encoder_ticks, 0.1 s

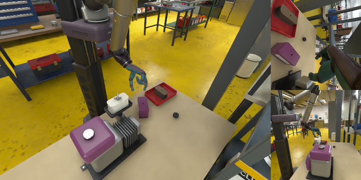R joints 30 74 4 135 -12 -79 -64, 371 -117 201, 30 -54 -79, 89 46 2, 32, tips 15 15 125, 15 79 125, 6 44 75, -10 41 66, -21 39 59. Torso joints 887. Base. Camera 589 -616 674, -32 67 -67, 90 44 1
2389,2895,2094,3581,1915,1147,1325,32,15,15,125,15,79,125,6,44,75,-10,41,66,-21,39,59,887,0,0,2048

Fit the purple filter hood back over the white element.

2300,3077,2143,3483,2029,972,1219,32,15,14,125,15,79,125,6,44,75,-10,41,66,-21,39,59,883,0,0,2048
